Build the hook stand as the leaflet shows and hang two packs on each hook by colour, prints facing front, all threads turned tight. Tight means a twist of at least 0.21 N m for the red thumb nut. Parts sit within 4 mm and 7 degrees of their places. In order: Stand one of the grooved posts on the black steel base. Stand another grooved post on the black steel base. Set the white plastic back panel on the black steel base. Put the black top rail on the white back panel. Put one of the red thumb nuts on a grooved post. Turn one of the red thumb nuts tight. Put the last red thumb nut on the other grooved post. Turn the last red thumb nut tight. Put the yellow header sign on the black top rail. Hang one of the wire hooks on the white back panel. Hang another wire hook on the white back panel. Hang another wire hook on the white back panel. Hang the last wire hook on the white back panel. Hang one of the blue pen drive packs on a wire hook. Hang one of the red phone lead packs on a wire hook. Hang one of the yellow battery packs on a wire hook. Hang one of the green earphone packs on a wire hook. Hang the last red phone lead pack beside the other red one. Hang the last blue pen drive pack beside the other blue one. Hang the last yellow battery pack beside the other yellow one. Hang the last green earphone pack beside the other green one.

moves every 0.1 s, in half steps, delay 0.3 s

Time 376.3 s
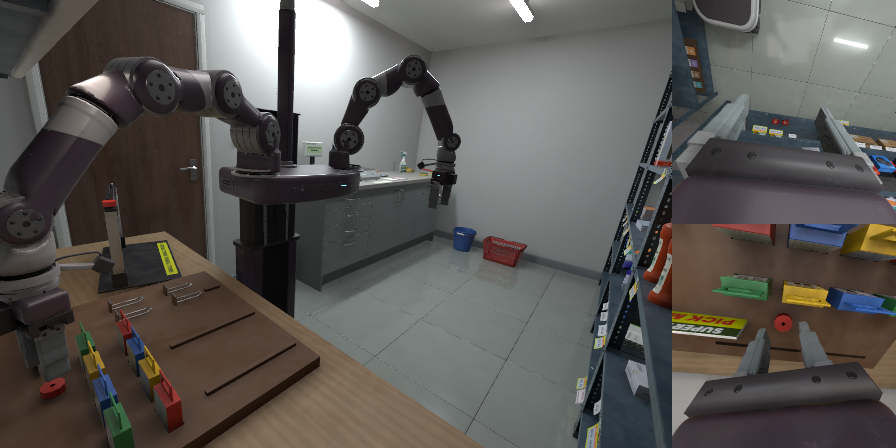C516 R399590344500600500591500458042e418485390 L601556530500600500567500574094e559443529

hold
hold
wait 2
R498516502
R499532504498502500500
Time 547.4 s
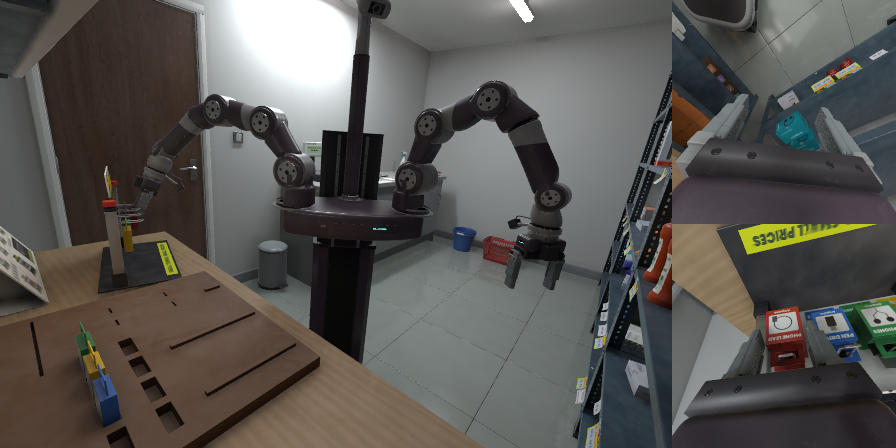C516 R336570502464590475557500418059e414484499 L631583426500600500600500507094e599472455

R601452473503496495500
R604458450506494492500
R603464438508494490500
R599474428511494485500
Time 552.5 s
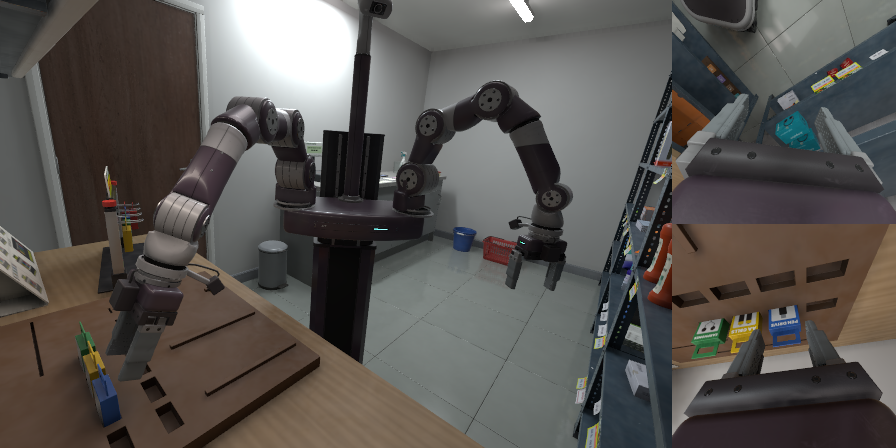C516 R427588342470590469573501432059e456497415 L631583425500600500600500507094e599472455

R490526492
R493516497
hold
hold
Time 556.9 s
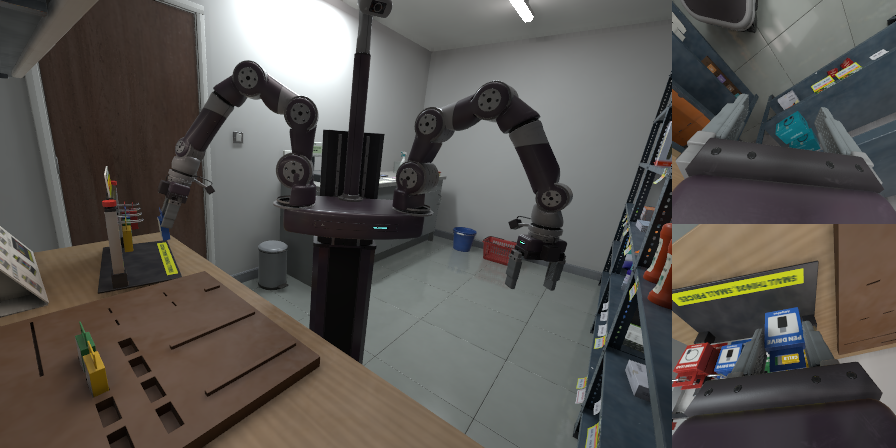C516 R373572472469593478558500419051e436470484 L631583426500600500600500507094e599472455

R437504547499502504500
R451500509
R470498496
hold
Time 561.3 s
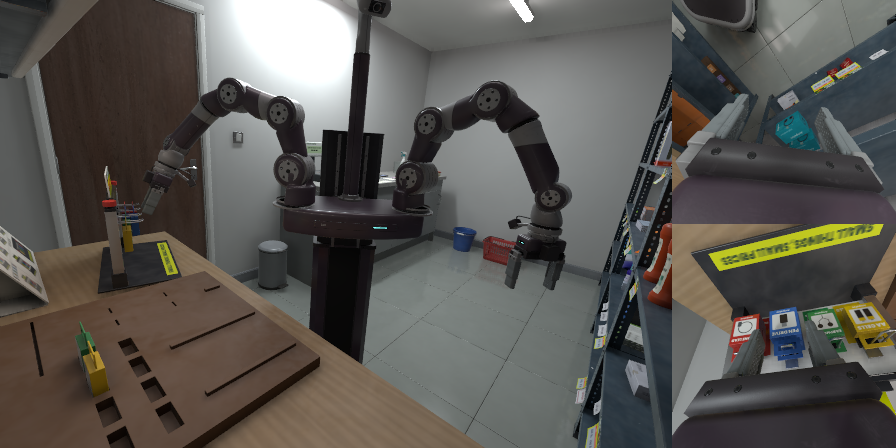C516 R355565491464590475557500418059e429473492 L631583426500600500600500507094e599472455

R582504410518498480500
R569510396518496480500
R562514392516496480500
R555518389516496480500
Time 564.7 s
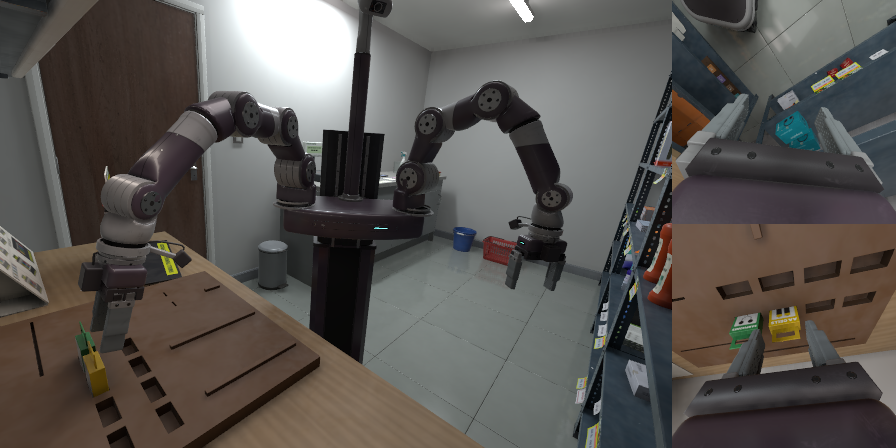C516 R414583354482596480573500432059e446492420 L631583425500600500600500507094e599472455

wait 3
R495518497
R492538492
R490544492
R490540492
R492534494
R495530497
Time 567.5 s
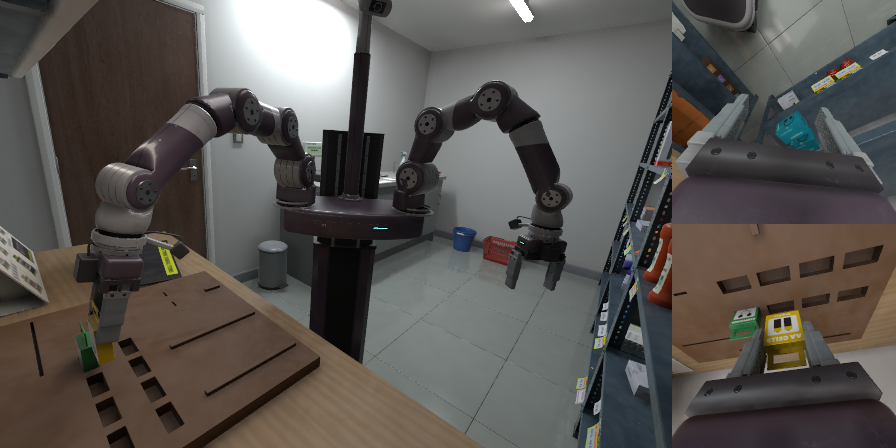C516 R418575355483597482573500432051e449486422 L631583425500600500600500507094e599472455

R500474619505506497500
R477488624503508497500
R464500621504506499500
R453508617502506502500
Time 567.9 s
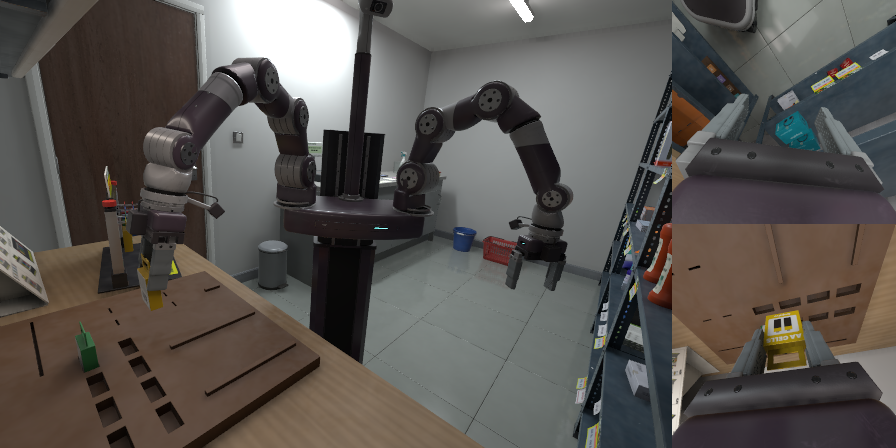C516 R424565378485598485570500429051e454470438 L631583425500600500600500507094e599472455

R446510615500506502500
R442514614500506502500
R437516613501506504500
R434516609501506504500
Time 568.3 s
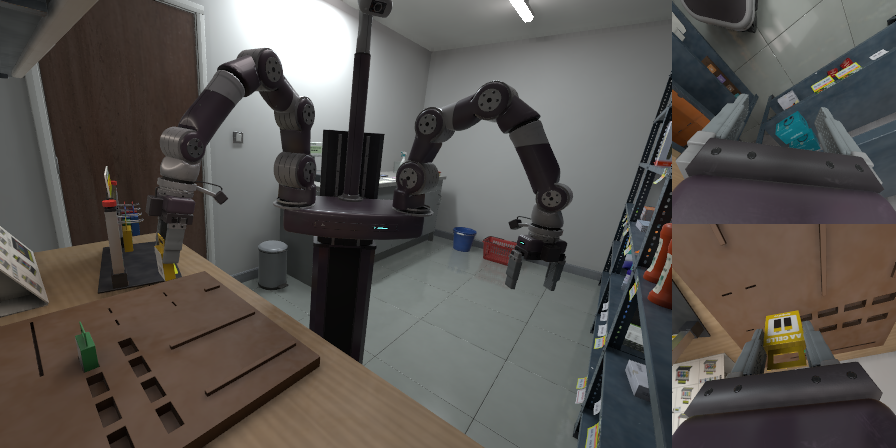C516 R414566403484598485567499426051e452464453 L631583425500600500600500507094e599472455

R433516610499506504500
R434518607499506504500
R433516610501506504500
R431514610501508504500
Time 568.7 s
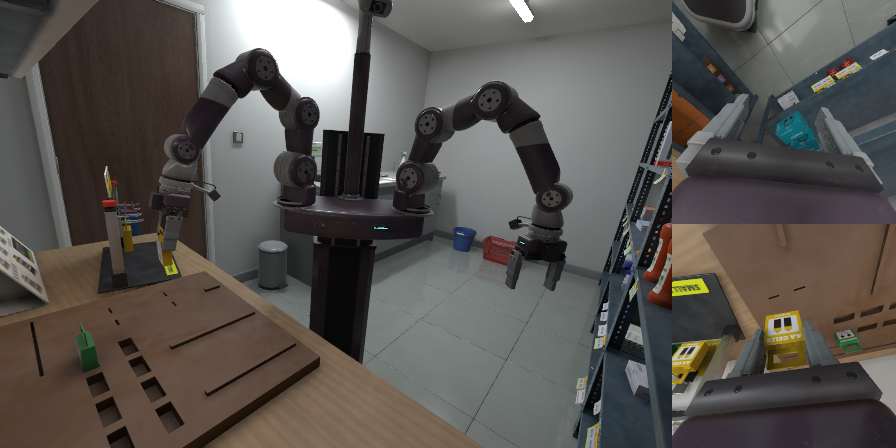C516 R402569423483597485564499423051e448463460 L631583425500600500600500507094e599472455

R433514610500508502500
R436510607500506502500
R438506598501506504500
R445502557502506502500
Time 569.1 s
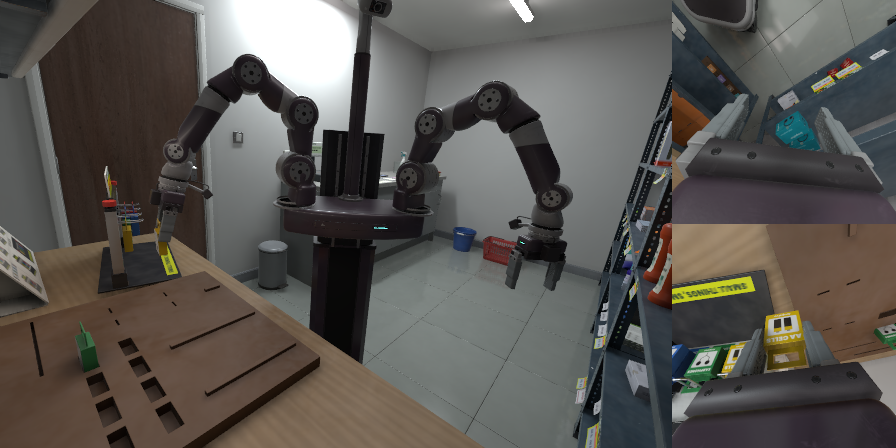C516 R387573446480597484561499420051e441465469 L631583426500600500600500507094e599472455

R453500517502504502500
R471500500
hold
R500498500
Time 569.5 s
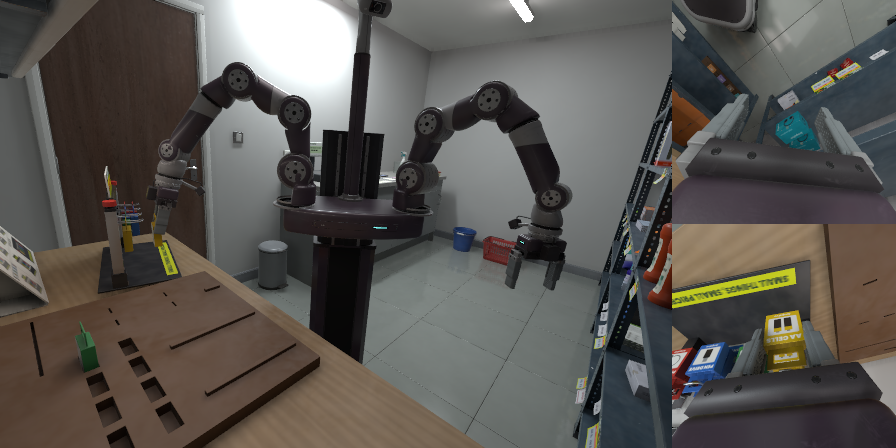C516 R373574461479597484557499418051e432469476 L631583426500600500600500507094e599472455

hold
hold
hold
hold
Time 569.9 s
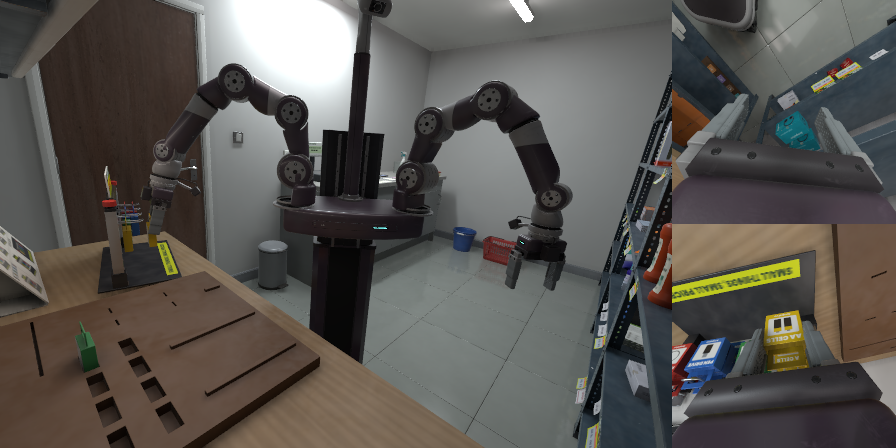C516 R372574461478596485557500418051e431469476 L631583425500600500600500507094e599472455

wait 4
R490498492
R478498484
R474500483
R476502483
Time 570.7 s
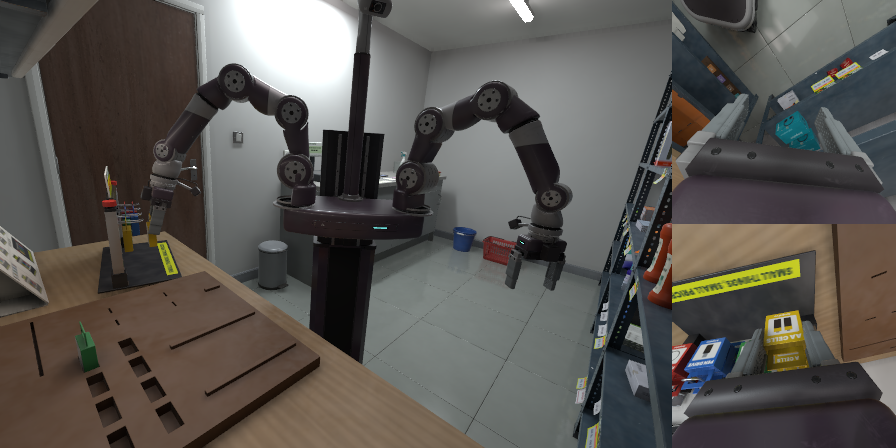C516 R371574460478596485557500418051e431470476 L631583426500600500600500507094e599472455

R478502486
R483504489
R490504494
R498504498
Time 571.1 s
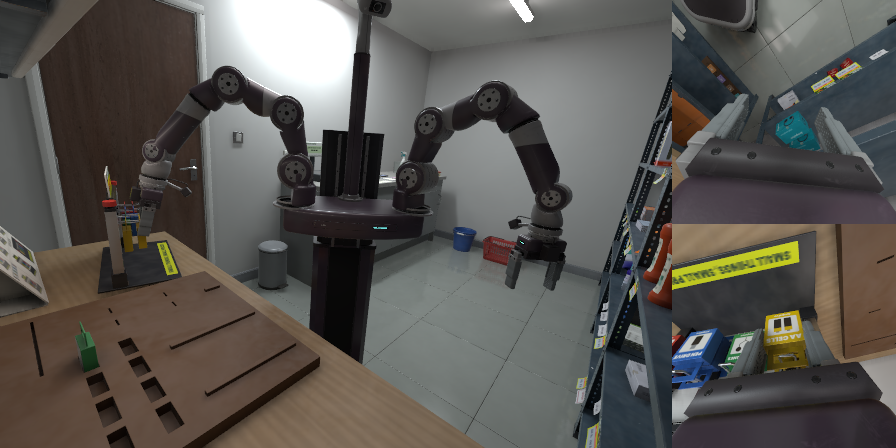C516 R365575456479597485557500418051e426472474 L631583426500600500600500507094e599472455

hold
hold
hold
hold
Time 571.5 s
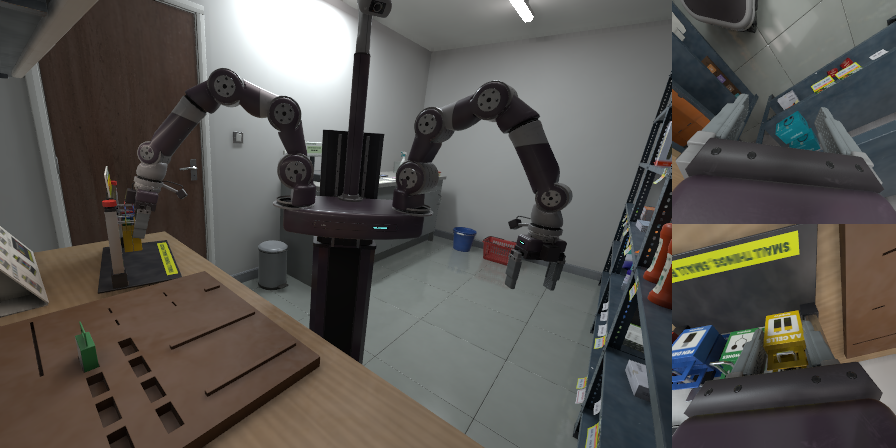C516 R364576455478596485557500418051e425473473 L631583426500600500600500507094e599472455

hold
R502500500
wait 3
R500500500500500500510
R500500500500500500508
hold
hold
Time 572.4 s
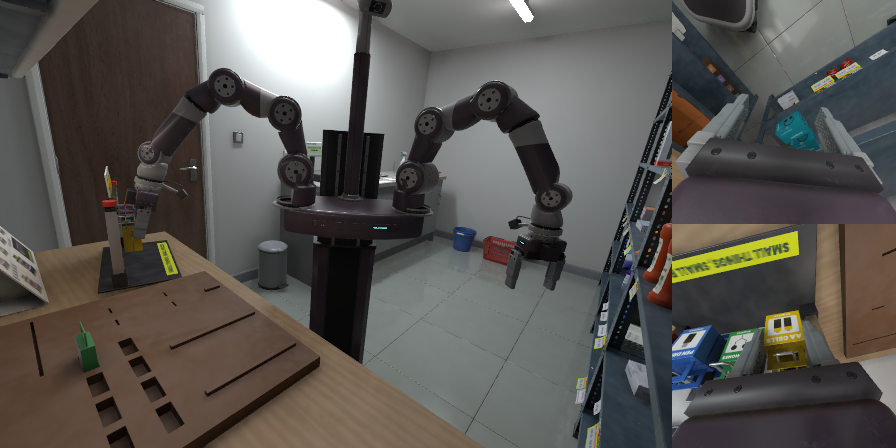C516 R364576455478596485557500418056e425473473 L631583426500600500600500507094e599472455

hold
hold
R510470506
R522446514
R548448524e558464513
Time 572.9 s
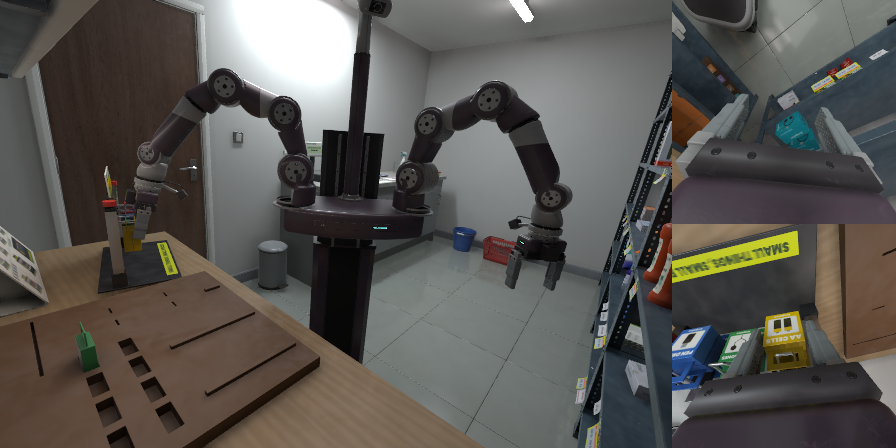C516 R364576455478596485557500418059e425473473 L631583426500600500600500507094e599472455

R571470525e567470516
R581510496
R581548461502500498500
R574564438503498495500
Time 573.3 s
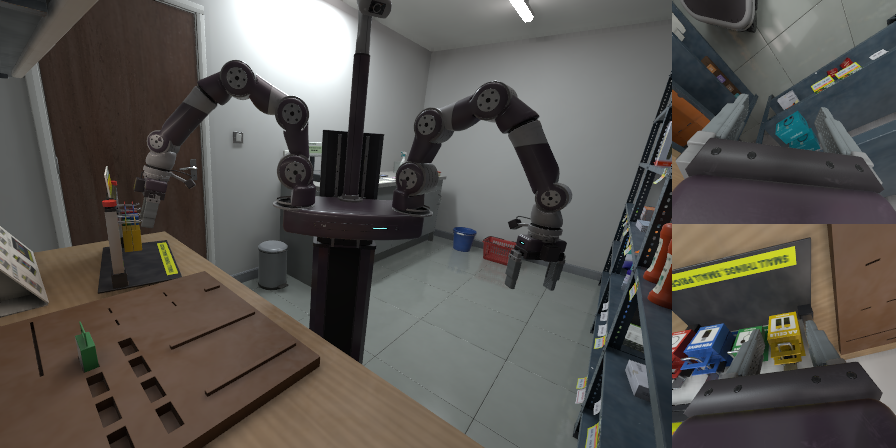C516 R371567459478596485557500418059e433467475 L631583425500600500600500507094e599472455

R568562427503498495500
R562554418503498495500
R559546407503496495500
R549536399503496495500
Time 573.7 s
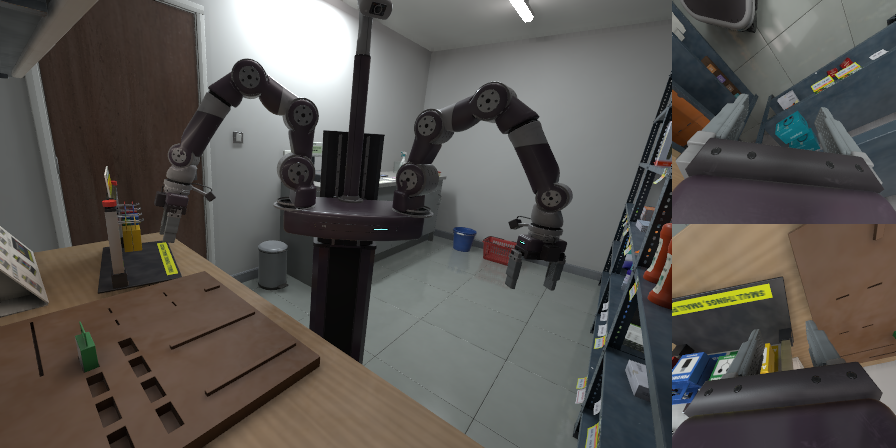C516 R390579448479597487558501418059e439468469 L631583425500600500600500507094e599472455

R541526390503496493500
R533518384503494493500
R525510384503494495500
R516502381501494496500
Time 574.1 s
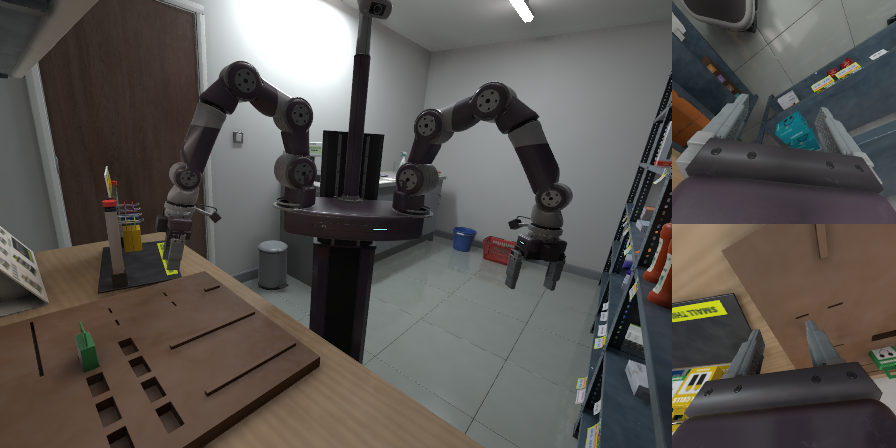C516 R400587430482598490559502419059e438471458 L631583426500600500600500507094e599472455

R508496383501492496500
R500488381499492496500
R495484378496490499500
R488480382492488502500
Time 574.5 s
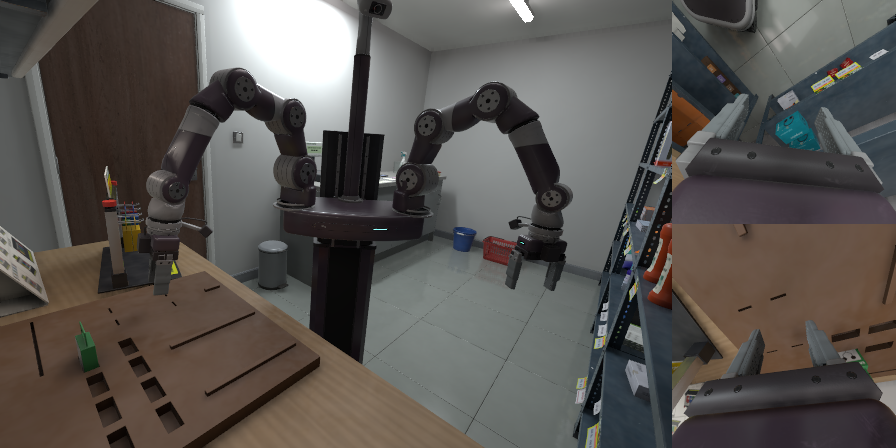C516 R405589401486599493563503423059e439479440 L631583425500600500600500507094e599472455

R484480391489486505500
R484482411486486509500
R485486436486488511500
R490490465490492508500
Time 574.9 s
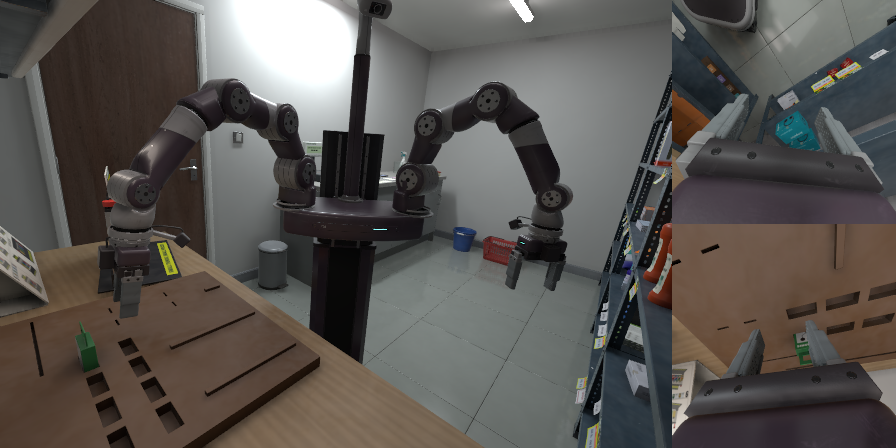C516 R403585375487598488570501428059e439487428 L631583425500600500600500507094e599472455

hold
hold
hold
hold
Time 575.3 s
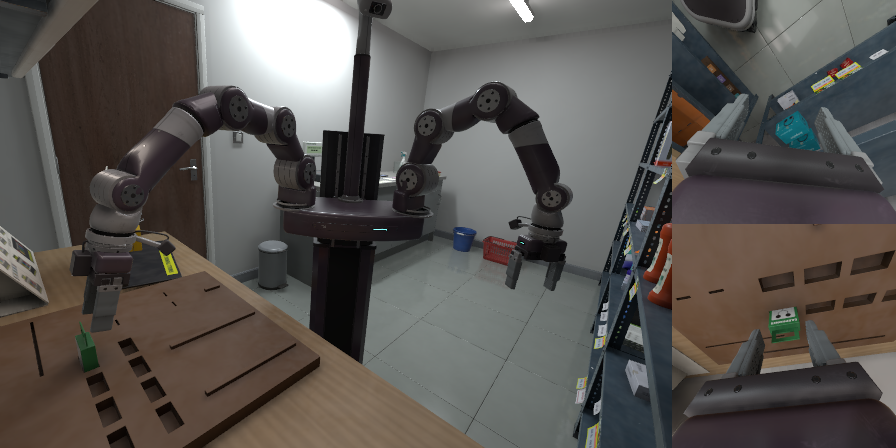C516 R401583366482597481574501433059e440489426 L631583425500600500600500507094e599472455

hold
hold
R498498502
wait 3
R495518497
R490538494
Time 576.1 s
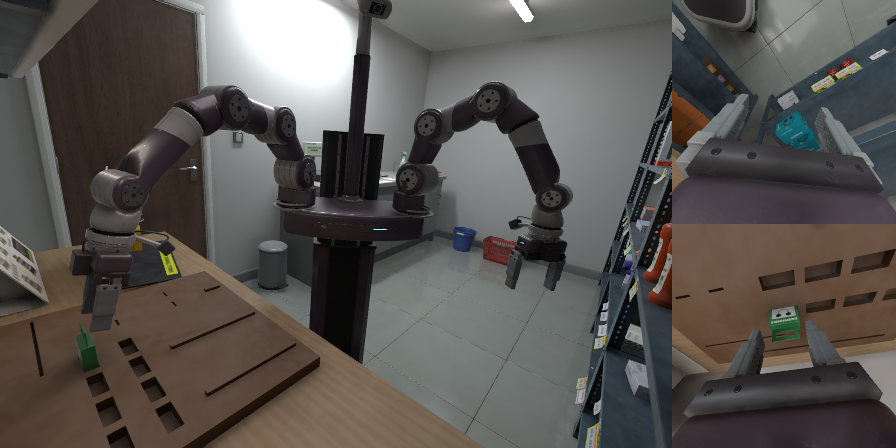C516 R401583366482596481574500433059e439489426 L631583425500600500600500507094e599472455

R490544494
R492540494
R493534495
R495528497
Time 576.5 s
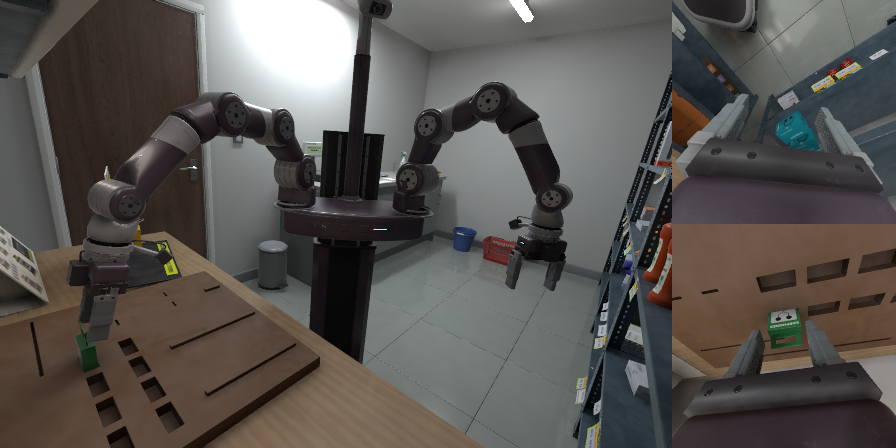C516 R400589365482597481574500433059e438492424 L631583425500600500600500507094e599472455

R498514498
hold
hold
R500498502500500500488
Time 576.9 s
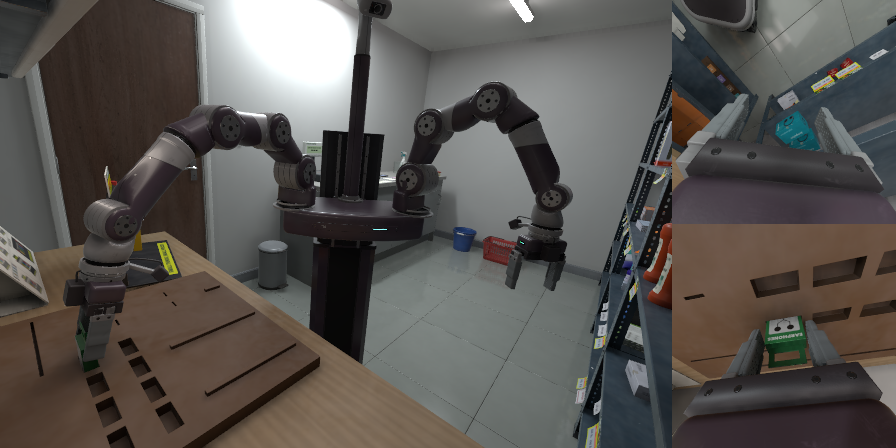C516 R398597363482597481574500433059e436499421 L631583425500600500600500507094e599472455

hold
hold
hold
hold
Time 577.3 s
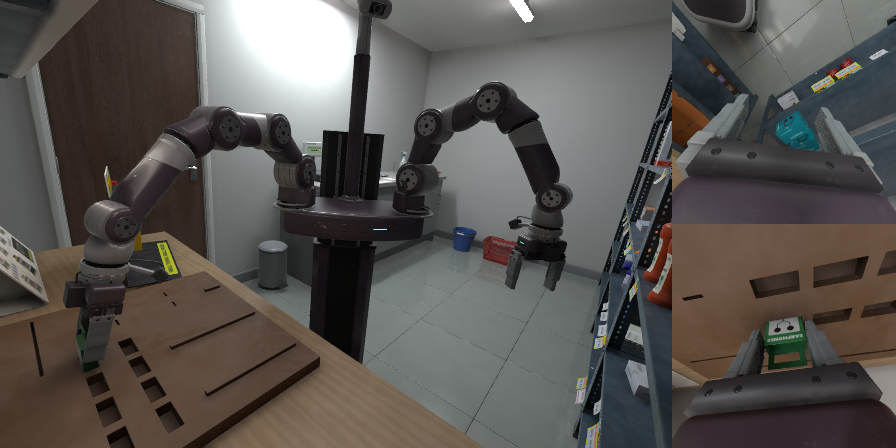C516 R398597363482597481574500433051e436499421 L631583425500600500600500507094e599472455

R500498502500500500494
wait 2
R500476502
R500452502
R500434502
R500424508500502500500
R501420533497504503500
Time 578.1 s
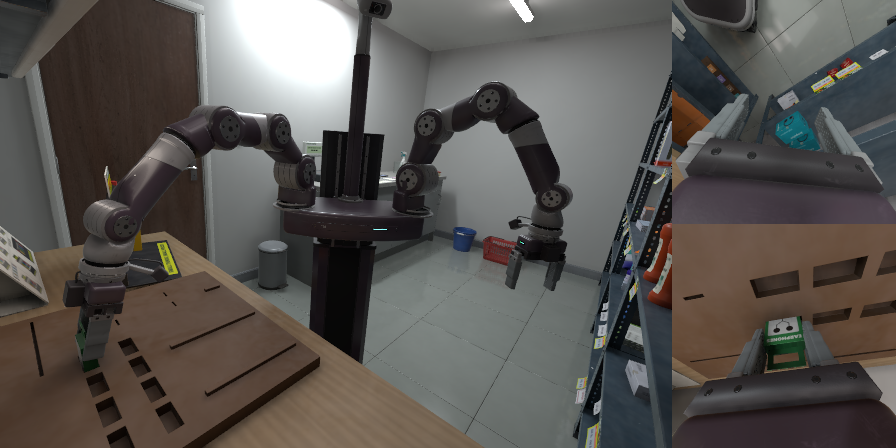C516 R398593363482596481574500433050e437496422 L631583425500600500600500507094e599472455

R502422561493506506500
R505432587493506506500
R508442607495508503500
R510458617497508503500
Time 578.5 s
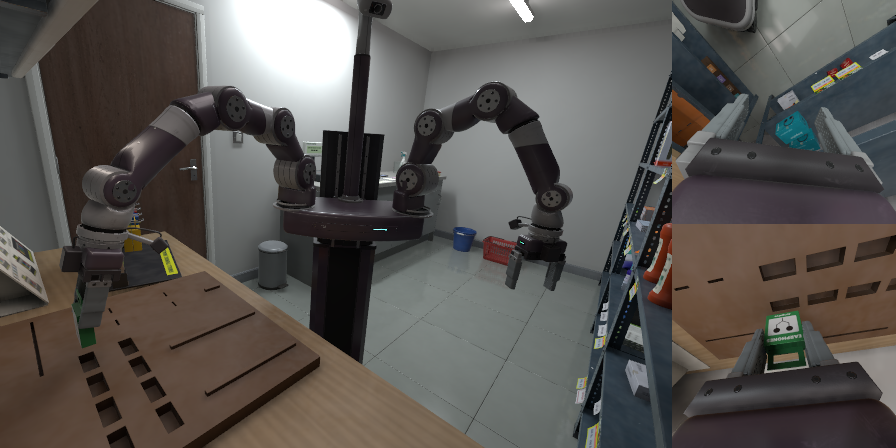C516 R398579366480596479573500432050e439487427 L631583425500600500600500507094e599472455

R511470621500508500500
R509480621502508500500
R503490622503508497500
R497498624503508497500
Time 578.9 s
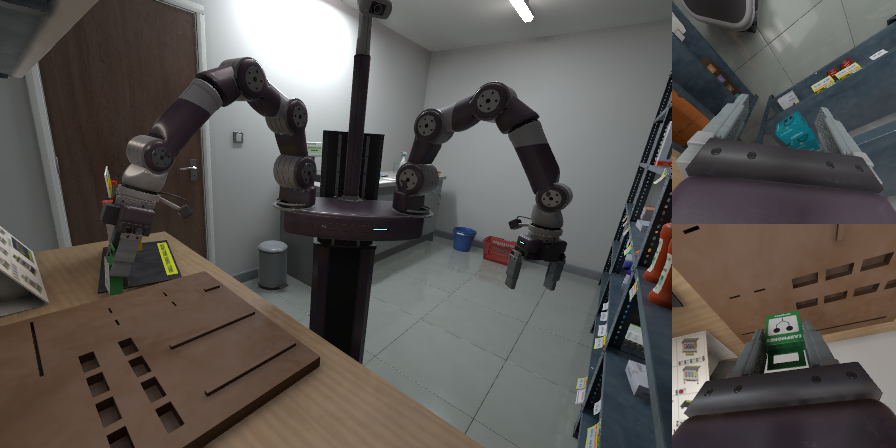C516 R400567388475594475570499428050e445470445 L631583426500600500600500507094e599472455

R491502625505508497500
R483506625505508495500e496480544 Le500502500
R474512623505506495500e486486536
R463516619507506496500
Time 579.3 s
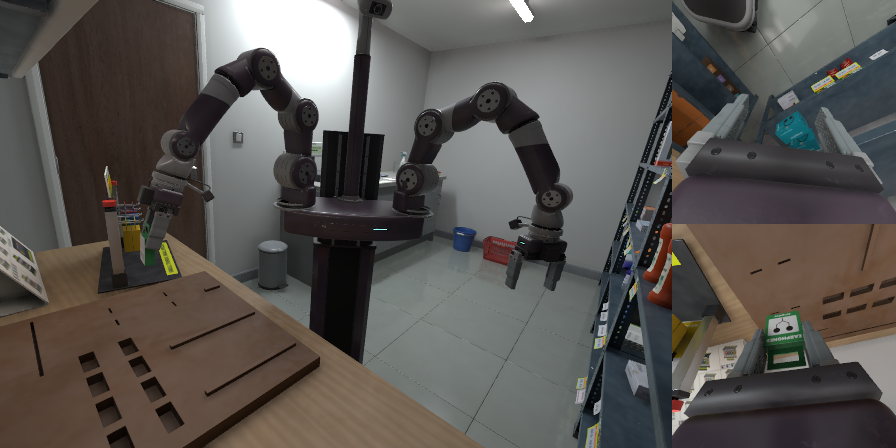C516 R400565414475594476566498425050e450462461 L631583425500600500600500507094e599472455

R454518615508506498500e487506517 Le503496495
R446520613506506499500e468518532
R438520608503506497500e454520533
R429520604503506497500
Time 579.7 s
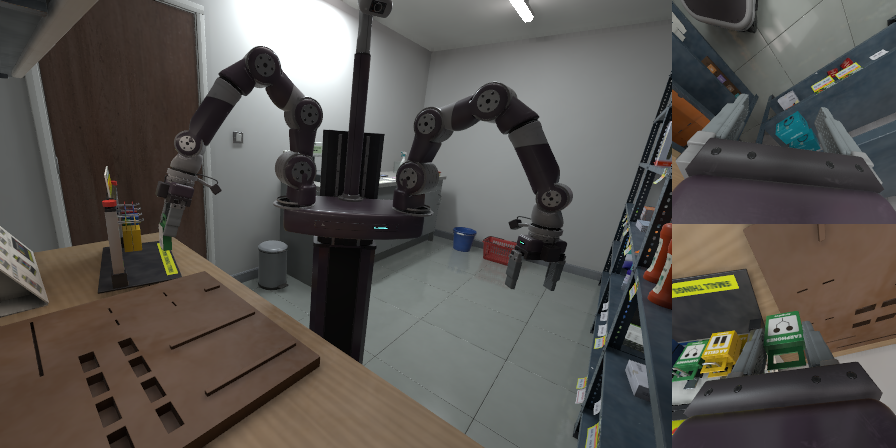C516 R393567442478595480562498422050e447461472 L631583426500600500600500507094e599472455

R424520597504506499500
R422520589504504501500
R425516574504504501500
R437510539
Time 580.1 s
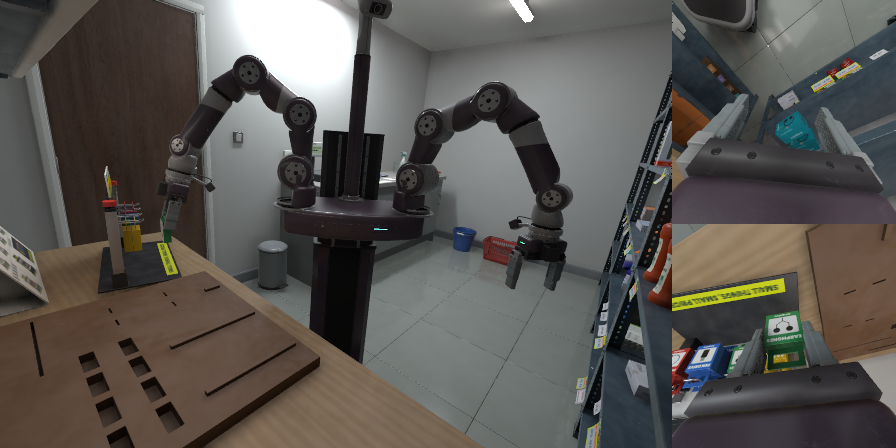C516 R381571462479596482560498420050e439464478 L631583426500600500600500507094e599472455

R450504507
R472500494
hold
hold
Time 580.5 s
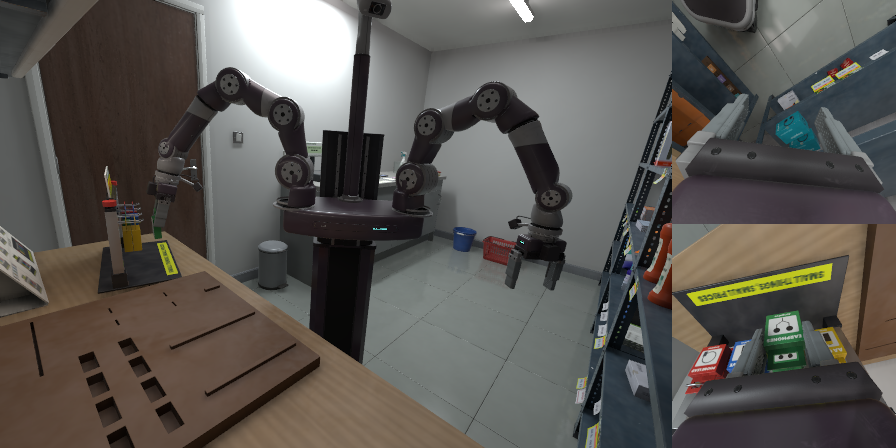C516 R364574476479597484557499418050e425472483 L631583426500600500600500507094e599472455

hold
hold
hold
hold
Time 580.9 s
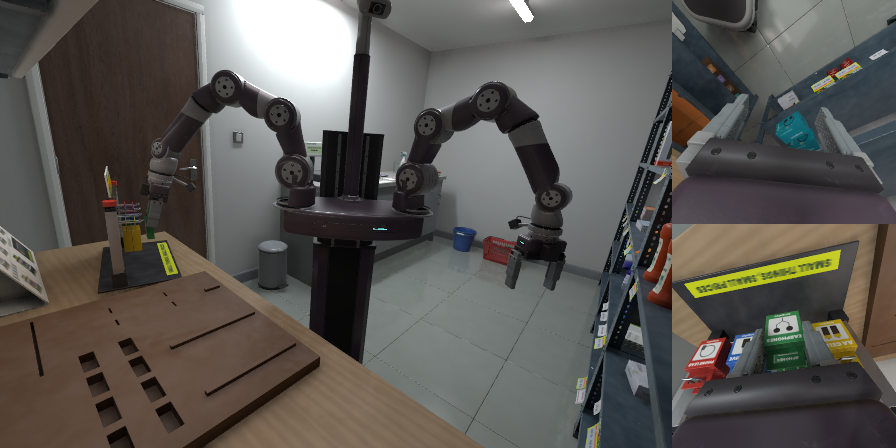C516 R361574476478596485557500418050e424472483 L631583426500600500600500507094e599472455

R502498500
hold
hold
hold
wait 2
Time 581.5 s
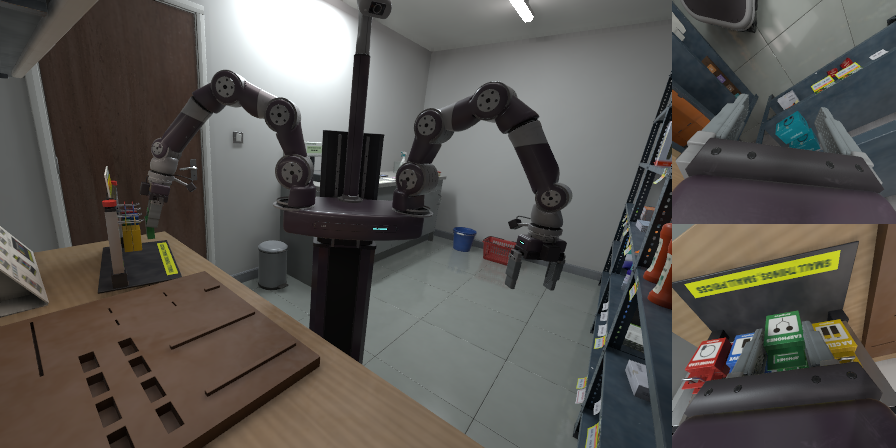C516 R362574475479596485557500418050e424472483 L631583426500600500600500507094e599472455

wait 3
R490498492
R480498484498502502500
R476502483
R476502483
R478502484
R483504489
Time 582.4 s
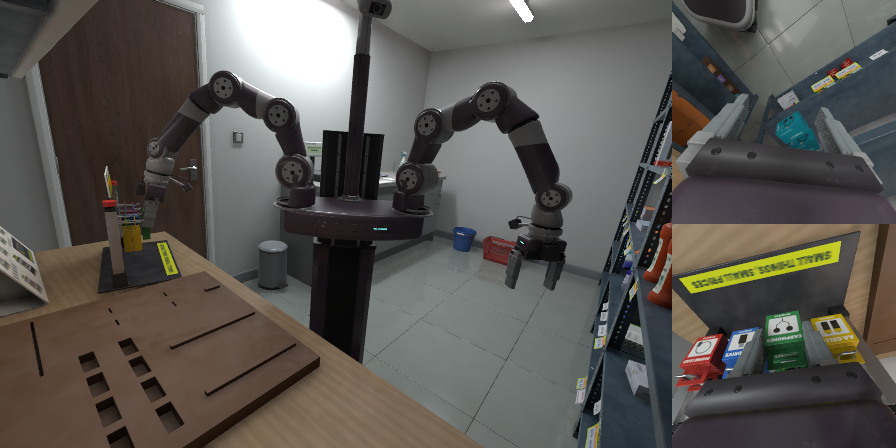C516 R358574473478596484557500418050e422474482 L631583426500600500600500507094e599472455

R490504494
R498504498
hold
hold
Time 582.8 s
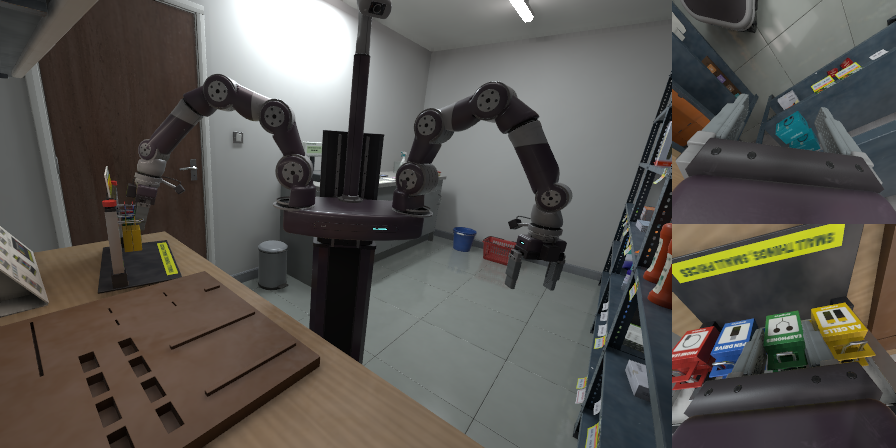C516 R354575470478596484557500418050e419476480 L631583426500600500600500507094e599472455

hold
hold
R500500500500500500510
R500500500500500500508
hold
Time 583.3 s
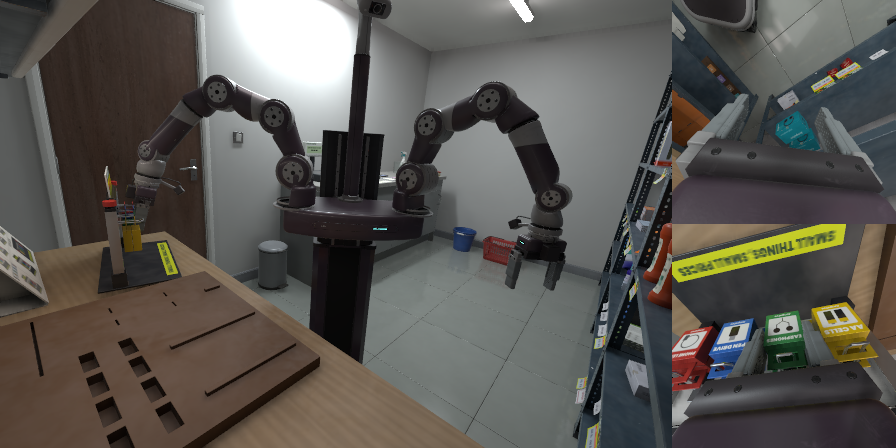C516 R354576470477596484557500418050e419476480 L631583426500600500600500507094e599472455

hold
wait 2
R507478505
R514458509
R531450520
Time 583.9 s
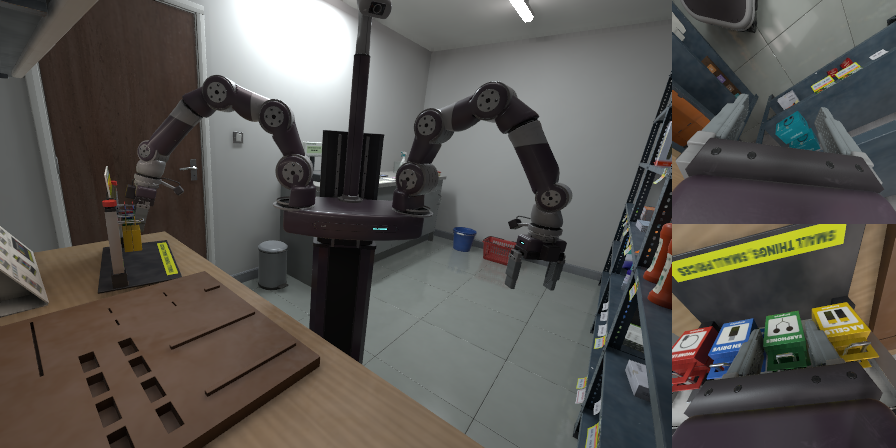C516 R354576470477596484557500418058e419476480 L631583426500600500600500507094e599472455

R548450532
R558460538
R558474538
R548482532
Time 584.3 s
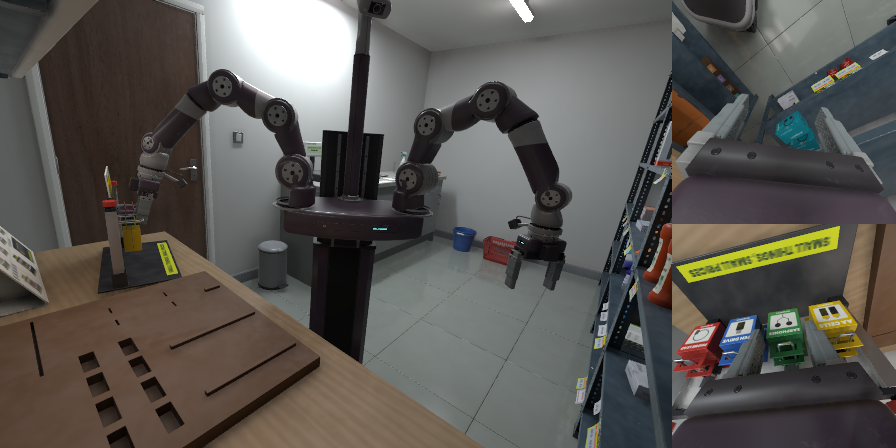C516 R357569472477596484557500417058e424471482 L631583426500600500600500507094e599472455

R536488525
R520494514
hold
hold
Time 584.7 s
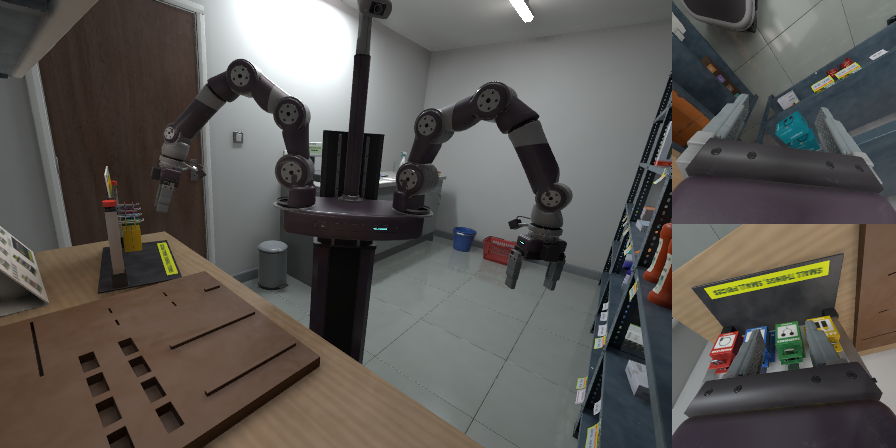C516 R369562480477596484557500418058e435464485 L631583426500600500600500507094e599472455

hold
hold
hold
hold
